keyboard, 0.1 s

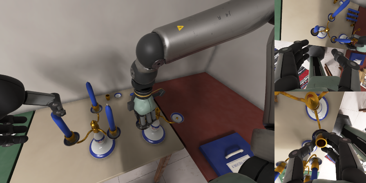R 18 410 290, -1 100 0, 56 0 -83, 24, tips 0 -19 144, 23 14 146, 0 23 147, -23 9 144. L -214 218 155, 1 94 34, 89 -17 42, 64, tips 0 42 145, 23 -40 147, 0 -40 147, -23 -40 147. Base. Camera 619, 0 66 75, 100 0 0

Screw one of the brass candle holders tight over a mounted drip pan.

R> w1 e12 x14 middle 0 -1 -1
